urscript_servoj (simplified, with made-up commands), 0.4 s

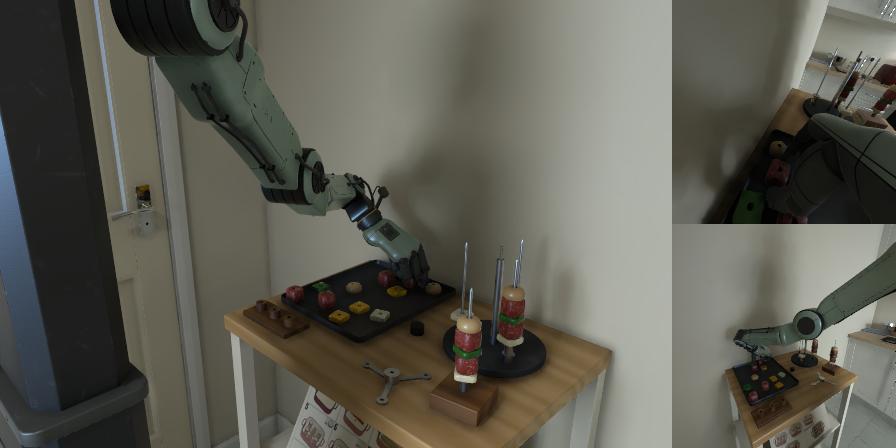R joints -28 43 34 -41 -85 134, 725 169 33, 34 -2 -94, -5 -100 0, 27, tips 20 24 148, 19 88 150, 8 52 89, -13 48 80. Torso joints 791. Base. Camera -253 -614 584, 65 69 -32, 73 -69 -1
servoj([-0.4909, 0.7478, 0.6014, -0.7211, -1.4789, 2.3454])
rq_move(195)
set_thumb([0.020, 0.024, 0.148])
set_index([0.019, 0.088, 0.150])
set_middle([0.008, 0.052, 0.089])
set_ring([-0.013, 0.048, 0.080])
set_torso([0.791])
set_base([0.000, 0.000, 0.0000])

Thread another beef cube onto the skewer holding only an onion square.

servoj([-0.4906, 0.7465, 0.6048, -0.7197, -1.4799, 2.3426])
rq_move(210)
set_thumb([0.019, 0.028, 0.148])
set_index([0.019, 0.083, 0.150])
set_middle([0.008, 0.053, 0.089])
set_base([0.000, 0.000, 0.0003])
